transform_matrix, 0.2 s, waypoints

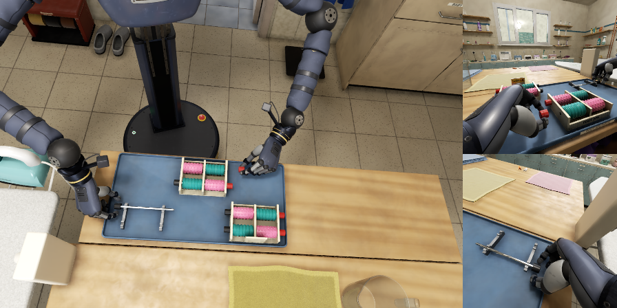R 531 -244 28, 0 45 -89, 93 -34 -17, 15, tips 15 25 125, 15 68 126, 6 43 74, -10 40 66, -21 39 60. L 529 154 45, 3 -72 -70, -88 32 -36, 5, tips 16 -33 124, 17 -60 125, 7 -45 63, -10 -43 56, -22 -42 51. Camera 856 -84 937, -39 22 -89, 31 95 10
right matrix: 0.378 0.926 -0.003 0.531 0.828 -0.337 0.448 -0.244 0.414 -0.172 -0.894 0.028; gripper: 0.015; thumb: 0.015 0.025 0.125; index: 0.015 0.068 0.126; middle: 0.006 0.043 0.074; ring: -0.010 0.040 0.066; little: -0.021 0.039 0.060
left matrix: -0.480 -0.877 0.029 0.529 -0.623 0.317 -0.715 0.154 0.618 -0.362 -0.698 0.045; gripper: 0.005; thumb: 0.016 -0.033 0.124; index: 0.017 -0.060 0.125; middle: 0.007 -0.045 0.063; ring: -0.010 -0.043 0.056; little: -0.022 -0.042 0.051

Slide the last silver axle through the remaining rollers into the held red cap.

right middle: 0.006 0.043 0.075
left matrix: -0.483 -0.875 0.015 0.527 -0.577 0.306 -0.757 0.150 0.658 -0.375 -0.653 0.046; gripper: 0.000; thumb: 0.017 -0.046 0.120; index: 0.018 -0.047 0.121; little: -0.022 -0.042 0.050
